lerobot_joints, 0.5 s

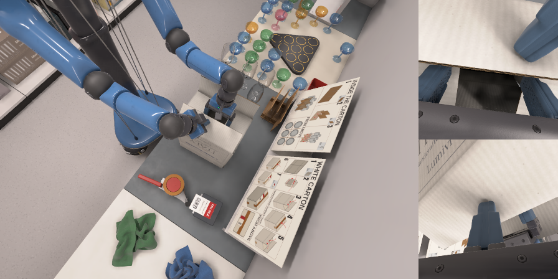R joints -16 48 61 37 -93 -53, 668 90 382, 2 64 -77, -97 20 13, 0. L joints -1 42 70 16 -106 115, 677 146 333, 8 -26 -96, -95 -31 0, 94. Torso joints 821. Base. Camera 878 -148 1105, -19 26 -94, 66 75 7
{"right_j1.pos": -15.7, "right_j2.pos": 47.7, "right_j3.pos": 60.7, "right_j4.pos": 37.4, "right_j5.pos": -93.3, "right_j6.pos": -52.5, "right_grip.pos": 0, "left_j1.pos": -1.2, "left_j2.pos": 42.4, "left_j3.pos": 69.6, "left_j4.pos": 15.6, "left_j5.pos": -106.4, "left_j6.pos": 114.5, "left_grip.pos": 100, "t1.pos": 821.4, "forward.pos": 0.0, "left.pos": 0.0, "turn_left.pos": 0.0}

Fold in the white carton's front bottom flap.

{"right_j1.pos": -19.3, "right_j2.pos": 46.7, "right_j3.pos": 61.4, "right_j4.pos": 31.3, "right_j5.pos": -91.4, "right_j6.pos": -53.9, "right_grip.pos": 0, "left_j1.pos": -0.1, "left_j2.pos": 34.4, "left_j3.pos": 90.8, "left_j4.pos": 12.9, "left_j5.pos": -105.6, "left_j6.pos": 112.7, "left_grip.pos": 82, "t1.pos": 821.1, "forward.pos": 0.0, "left.pos": -0.2, "turn_left.pos": 0.0}
